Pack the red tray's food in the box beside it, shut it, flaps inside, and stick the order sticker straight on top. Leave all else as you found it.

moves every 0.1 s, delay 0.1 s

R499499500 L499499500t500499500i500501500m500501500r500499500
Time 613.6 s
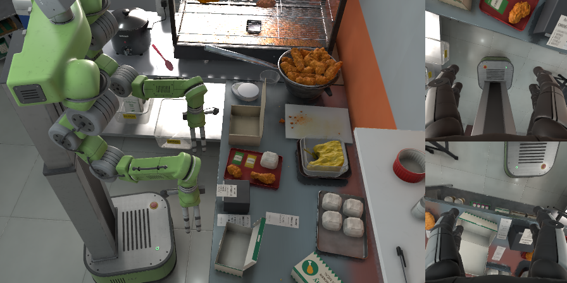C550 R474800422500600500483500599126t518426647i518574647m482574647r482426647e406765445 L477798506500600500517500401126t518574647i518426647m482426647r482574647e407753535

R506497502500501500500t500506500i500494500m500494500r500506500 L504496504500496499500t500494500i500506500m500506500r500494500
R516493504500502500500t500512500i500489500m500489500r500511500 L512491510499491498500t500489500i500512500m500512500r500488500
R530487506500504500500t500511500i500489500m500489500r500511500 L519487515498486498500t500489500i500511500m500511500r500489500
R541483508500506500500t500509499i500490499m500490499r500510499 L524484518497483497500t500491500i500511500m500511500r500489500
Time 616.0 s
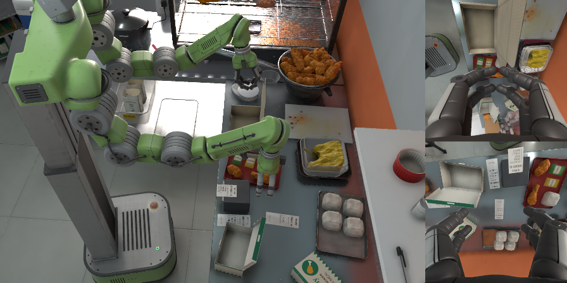C550 R537776438500600500513500599097t518444647i518556647m482556647r482444647e465741441 L529765543522596484597476491015t518517645i518486645m482486645r482514645e446740547

Li500495502r500505502
hold
hold
R498499501 L498500501
hold
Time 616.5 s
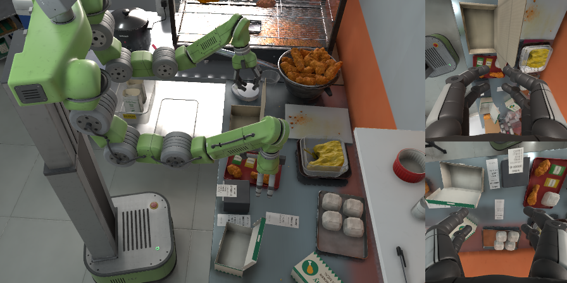C550 R537776438500600500513500599097t518444647i518556647m482556647r482444647e465741441 L529765543522596484597476491023t518519646i518481647m482481646r482519647e446740547

hold
R498498500
hold
B500501500
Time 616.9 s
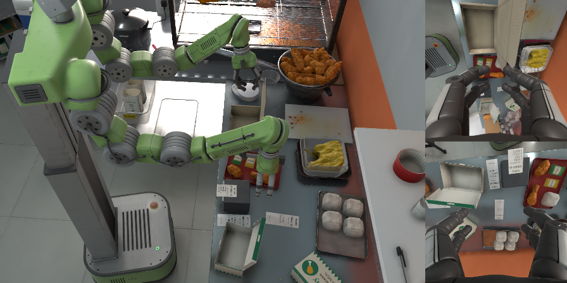C550 R537776438500600500513500599097t518444647i518556647m482556647r482444647e465741441 L529765543522596484597476491023t518519646i518481647m482481646r482519647e446740547

L499499500 B503508500
B507520500
B512535500
B516546500
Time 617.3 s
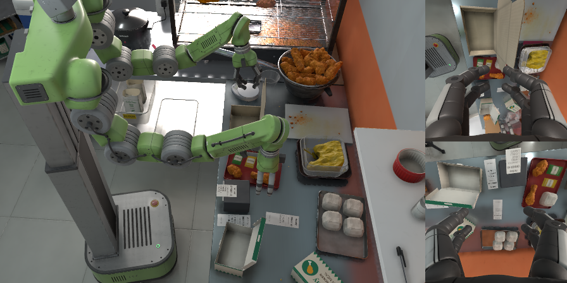C550 R538776443500600501513499599097t518444647i518556647m482556647r482444647e466741449 L530764549522596485597476491023t518519646i518481647m482481646r482519647e447740555

B519555500
B520560500
B520561500
B519557499
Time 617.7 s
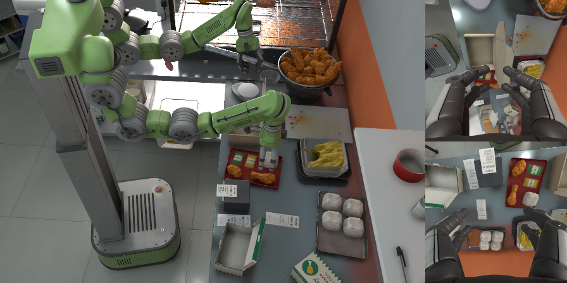C550 R542776471500600500513500599097t518444647i518556647m482556647r482444647e470741474 L534765577522596483597476491023t518519646i518481647m482481646r482519647e451740579

B517550499
B514541500
B510528501
B505514500
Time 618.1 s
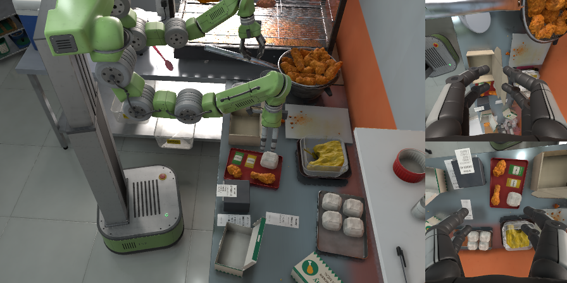C550 R545776489500600500513500599097t518444647i518556647m482556647r482444647e472741492 L537765595522596483597476491022t518519646i518481647m482481646r482519647e454740597

hold
hold
hold
hold
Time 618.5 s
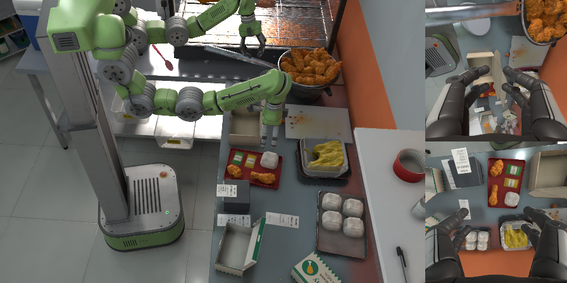C550 R545776488500600501513499599097t518444647i518556647m482556647r482444647e472741492 L537764593522596484597476491022t518519646i518481647m482481646r482519647e454740598

hold
hold
hold
hold
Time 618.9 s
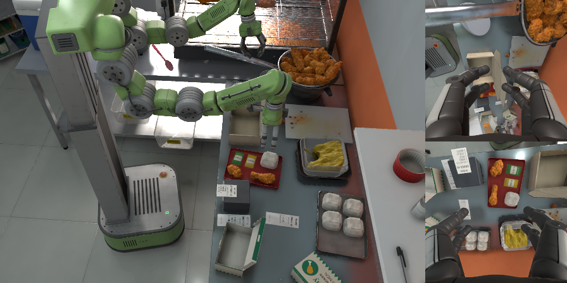C550 R545776489500600500513500599097t518444647i518556647m482556647r482444647e473741493 L537765595522596484597476491022t518519646i518481647m482481646r482519647e454740598

hold
hold
R498500500 L499500500
R499504501e502506500 L499505501e502505500
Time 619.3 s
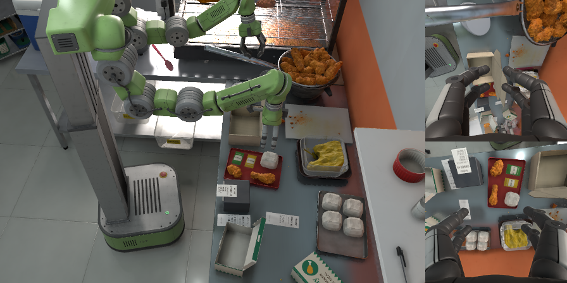C550 R545776489500600500513500599097t518444647i518556647m482556647r482444647e473741493 L537765594522596484597476491022t518519646i518481647m482481646r482519647e454740598

R499512501e502513500 L499513501e502513500
R499521501e502521500 L499521501e501521500
R499527500e501526500 L499526500e501525500
R499527500e502527500 L498527500e501526500
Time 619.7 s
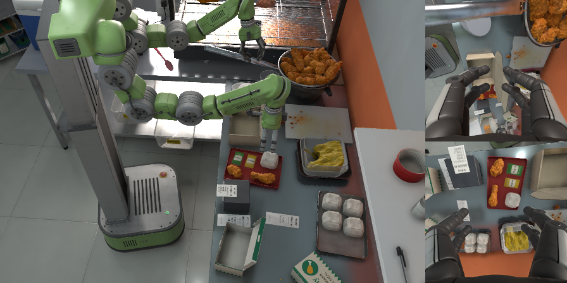C550 R545784489500600500513500599097t518444647i518556647m482556647r482444647e473749493 L537773595522596484597476491022t518519646i518481647m482481646r482519647e454747598

R498525500e502527500 L498526500e501526500
R498522501e502525500 L499523500e502524500
R498521501e502523500 L499522501e502522500
R499520501e502521500 L499520501e502521500
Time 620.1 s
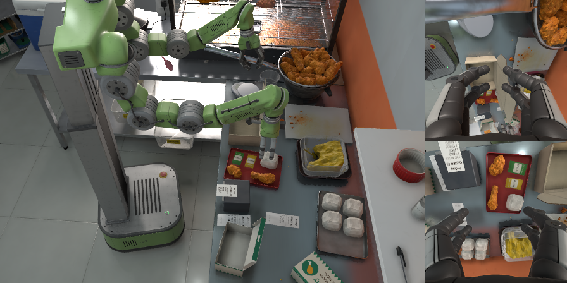C550 R545794489500600500513500599097t518444647i518556647m482556647r482444647e473759493 L537783595522596484597476491022t518519646i518481647m482481646r482519647e454758598

R499519500e502519500 L498518501e502520500
R499513500e503515500 L499512500e503516501
Re502507500 L499505500e502507500
hold
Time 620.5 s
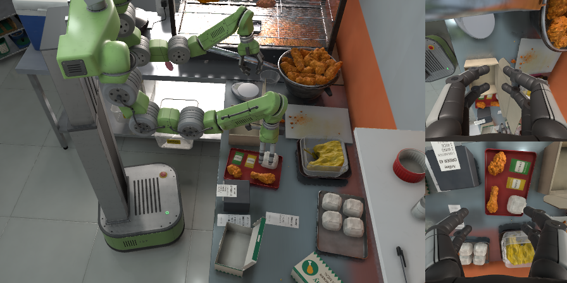C550 R545800489500600500513500599097t518444647i518556647m482556647r482444647e473765493 L537789595522596484597476491022t518519646i518481647m482481646r482519647e455764598

Re502500500 Le501499501
hold
hold
R499508499500501500500t500505500i500496500m500496500r500504500
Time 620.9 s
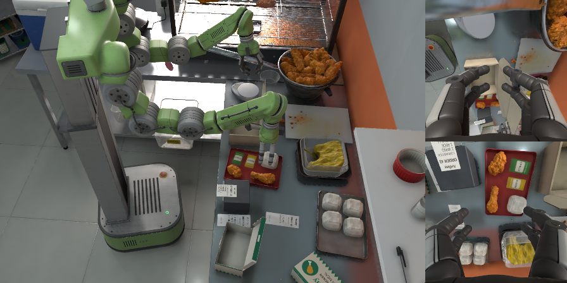C550 R545800489500600500513500599097t518444647i518556647m482556647r482444647e473765493 L537789595522596484597476491022t518519646i518481647m482481646r482519647e455764598

R500518497t500511500i500490500m500490500r500510500e500512499
R500531495500503500500t500512500i500488500m500488500r500512500e498516498
R501539494500504500500i500488500m500488500r500512500
R502544493500504500500t500504500i500495500m500495500r500505500
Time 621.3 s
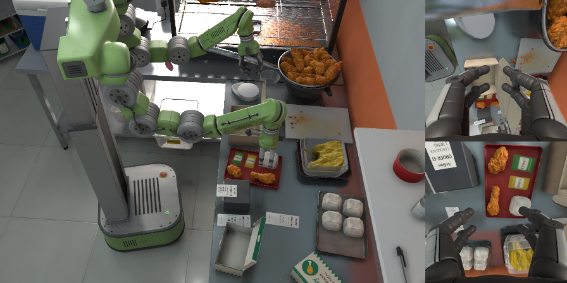C550 R546812487499600500517500599073t518456647i518544647m482544647r482455647e472772492 L537789595522596484597476491022t518519646i518481647m482481646r482519647e455764598

R502542493499503499500t500503500i500495500m500495500r500505500
R501534495499503499500t500494500i500498500m500498500r500502500
R499525498500502499500t500506499i500482498m500482498r500518498
R499512499t500503500i500499500m500499500r500501500
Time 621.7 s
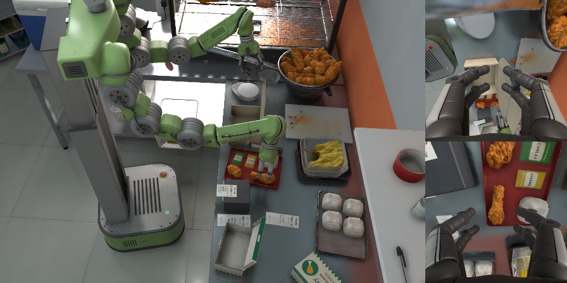C550 R547826485500600500521500598066t518456647i518537646m482537646r482463646e471779491 L537789595522596484597476491022t518519646i518481647m482481646r482519647e455764598

Rt500505500
Rr500493501
R499499501i500503500m500503500
R499501501
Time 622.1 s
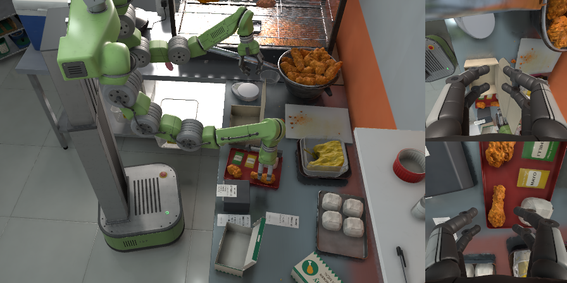C550 R547828485500600500521500598063t518460647i518539647m482539647r482461647e471780491 L537789595522596484597476491022t518519646i518481647m482481646r482519647e455764598

R499509501
R499518500
R499524500
R499526500
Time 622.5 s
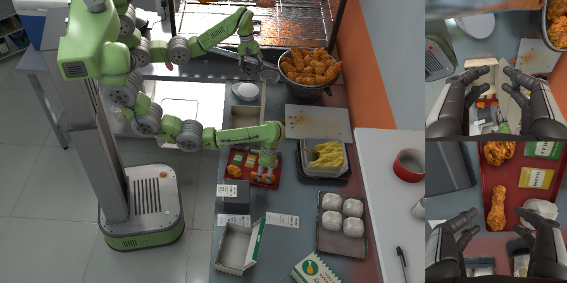C550 R547834485500600500521500598063t518460647i518540646m482540646r482461647e470782491 L537789595522596484597476491022t518519646i518481647m482481646r482519647e455764598

R499523500
R499519500
R499511500
hold
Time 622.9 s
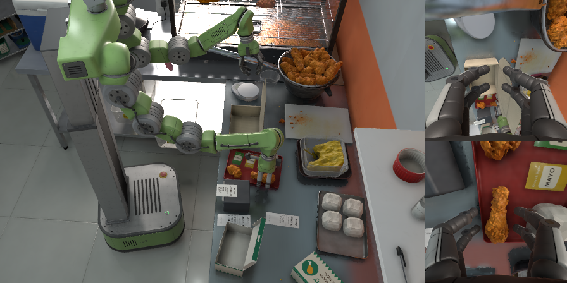C550 R547843485500600500521500598063t518461647i518540646m482540646r482461647e470784491 L537789595522596484597476491022t518519646i518481647m482481646r482519647e455764598

hold
Rt500503500i500497500m500497500r500503500
Rt500509500i500492500m500492500r500508500
Rt500512500i500488500m500488500r500512500
Rt500500499i500488500m500488500r500500499
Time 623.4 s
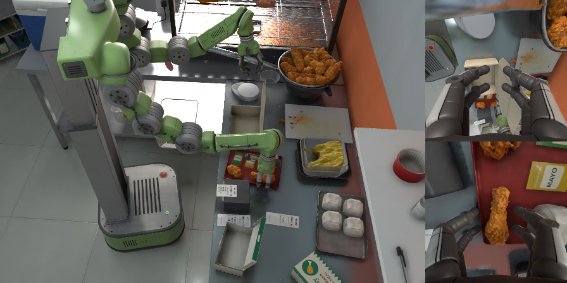C550 R547843485500600500521500598054t518465647i518535647m482535647r482464647e469785491 L537789595522596484597476491022t518519646i518481647m482481646r482519647e455764598

Ri500488500
Rt500502500i500495500m500499500r500502500
Rt500508500i500498499m500497499r500510499
Rt500512499i500494498m500492498r500515498
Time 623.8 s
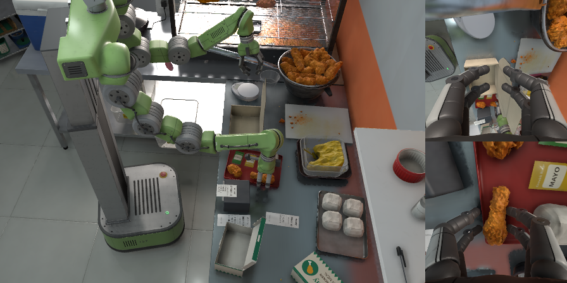C550 R547843485500600500521500598041t518467647i518524647m482526647r482467647e469785491 L537789595522596484597476491022t518519646i518481647m482481646r482519647e455764598

Rt500511498i500491497m500489497r500515497
Ri500492497
R499498501m500489497
R499493501
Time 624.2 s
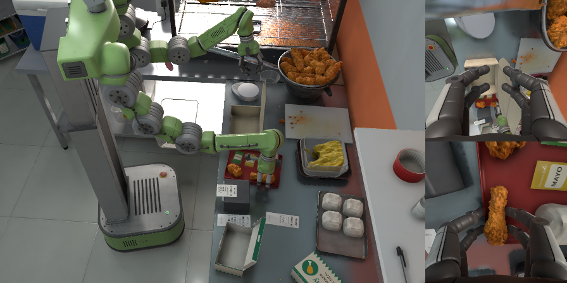C550 R547842485500600500520500598032t518473646i518521645m482524646r482472646e470785491 L537789594522596484597476491022t518519646i518481647m482481646r482519647e455764598

R499486501i500495499
R499478501t500503499i500495499m500492498r500512497
R499473501m500492497
R499470500
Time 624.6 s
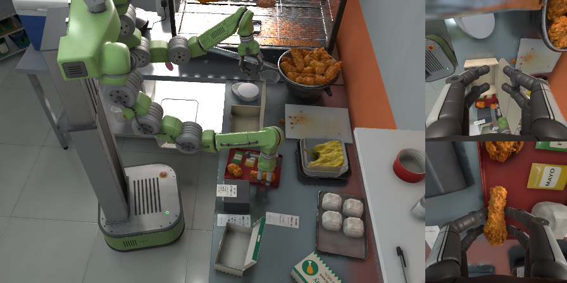C550 R547836485500600500520500598025t518479645i518520645m482524646r482472646e470783491 L537789595522596484597476491022t518519646i518481647m482481646r482519647e455764598

R499472500
R499482500m500492498
hold
hold
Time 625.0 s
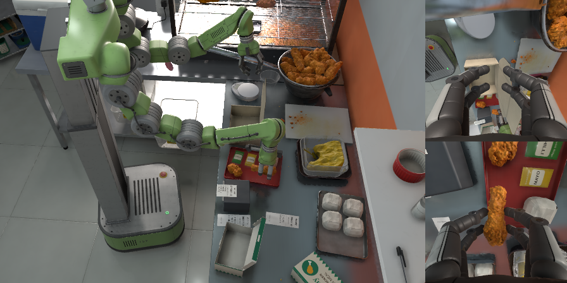C550 R547828485500600500521500598025t518479644i518520645m482524645r482472646e471780491 L537789595522596484597476491022t518519646i518481647m482481646r482519647e455764598

R499498500
hold
hold
R492498509501501499500
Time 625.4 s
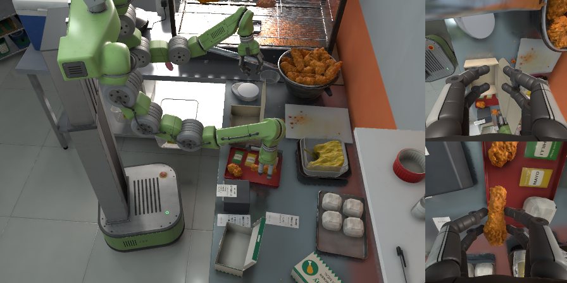C550 R547828485500600500521500598025t518479644i518520645m482524645r482472646e471780491 L537789595522596484597476491022t518519646i518481647m482481646r482519647e455764598

R485497518502501498500
R476496529504501497500
R471494536505502497500
R468494542506502497500
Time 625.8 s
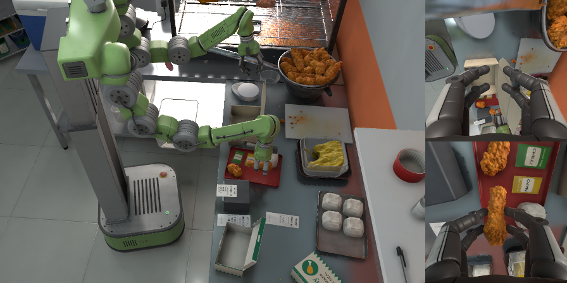C550 R540827493503600504522495597025t518479644i518520645m482524645r482472646e462786494 L537789595522596484597476491022t518519646i518481647m482481646r482519647e455764598

R469494544506502496500
R471494547506502496500
R475494549506502497500
R482494551507502497500e484506511
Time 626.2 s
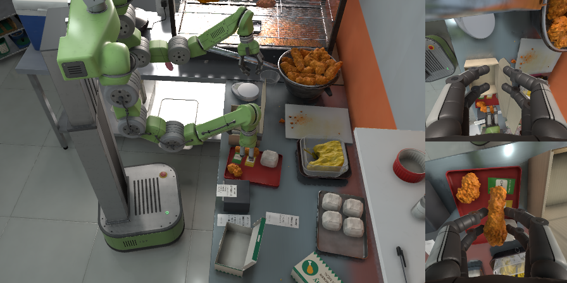C550 R528824512510599511524487596025t518479644i518520645m482524645r482472646e450791499 L537789595522596484597476491022t518519646i518481647m482481646r482519647e455764598

R489495552507502497500
R496496554507502496500
R502497554507502496500
R508500553507502496500
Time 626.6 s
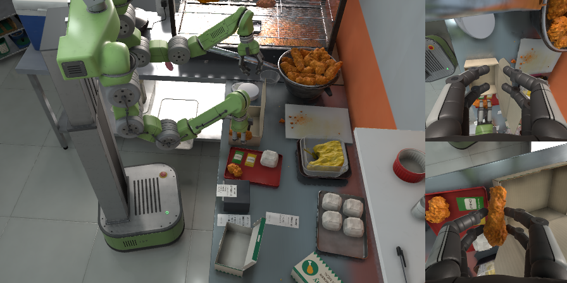C550 R525823534515597520526477594025t518479644i518520645m482524645r482472646e447794504 L537789595522596484597476491022t518519646i518481647m482481646r482519647e455764598

R512503552507502496500
R515510549507502496500
R517516546506502496500
R516523536505502497500
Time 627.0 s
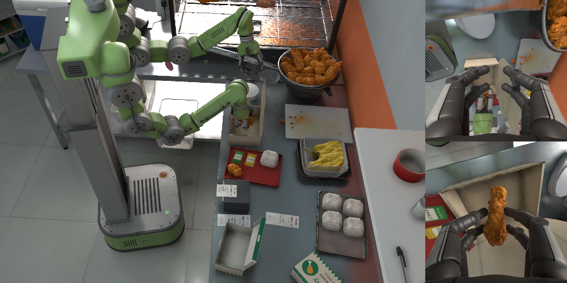C550 R530826555520594527528468591025t518479644i518520645m482524645r482472646e451794511 L537789595522596484597476491022t518519646i518481647m482481646r482519647e455764598

R513527527
R508527516
R505522508
R502518503
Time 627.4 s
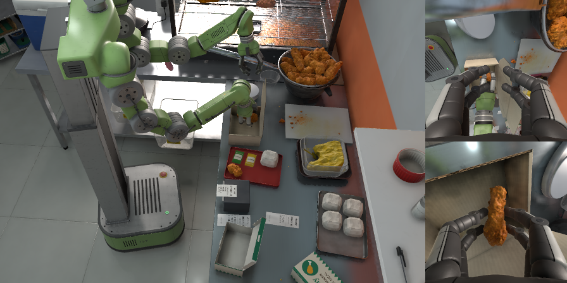C550 R535836566522593530528465589025t518479644i518520645m482524645r482472646e453794514 L537789595522596484597476491022t518519646i518481647m482481646r482519647e455764598

R501514501
R500507500t500497500i500500499m500496499r500508498
Rt500491502i500508501m500504501r500501500
Rt500488502i500513501m500509501r500495500
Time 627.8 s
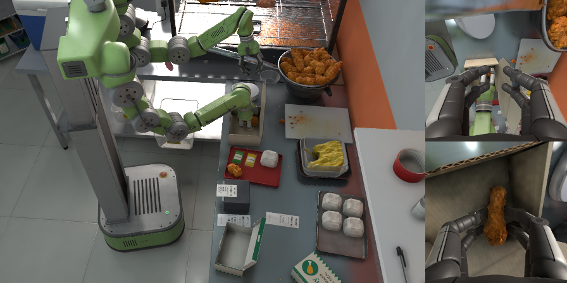C550 R536841566522593530528464589028t518477645i518521645m482524645r482472646e453795514 L537789595522596484597476491022t518519646i518481647m482481646r482519647e455764598

Ri500512502m500509501
Ri500507501r500495500
hold
Rm500501500r500499500
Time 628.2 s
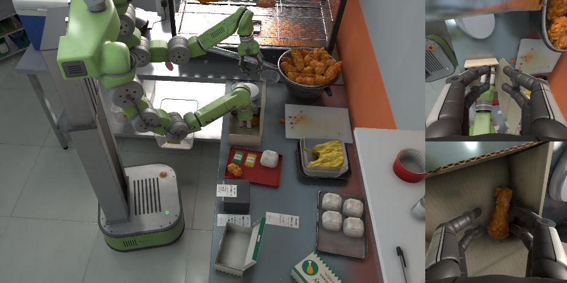C550 R536841566522593530528464589050t518467646i518533647m482534647r482467646e453795513 L537789595522596484597476491022t518519646i518481647m482481646r482519647e455764598

hold
Rt500499500
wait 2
R498488497t500498500
R496477493t500495500i500503500m500503500r500497500
R493467483499499500500t500491500i500509500m500508500r500492500
